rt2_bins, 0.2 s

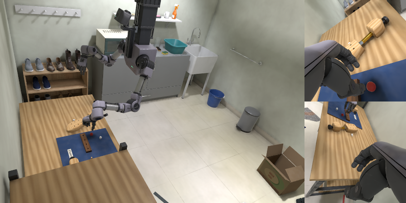R 420 -269 222, 0 0 -100, 50 86 1, 46, tips 15 16 124, 23 78 125, 5 78 125, -11 41 66, -27 38 60. L 526 362 91, 0 1 -100, -31 95 1, 38, tips 15 -20 125, 23 -73 126, 5 -73 125, -11 -40 66, -27 -38 59. Base. Camera 877 1581 1200, -49 -69 -54, -86 47 18

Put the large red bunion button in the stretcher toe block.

0 128 128 128 128 128 128 132 128 128 128 128 128 128 128 128 128 128 128 128 128 128 128 125 138 113 128 129 121 153 128 128 128 128 128 128 128 128 128 128 128 128 128 128 128 128 128 128
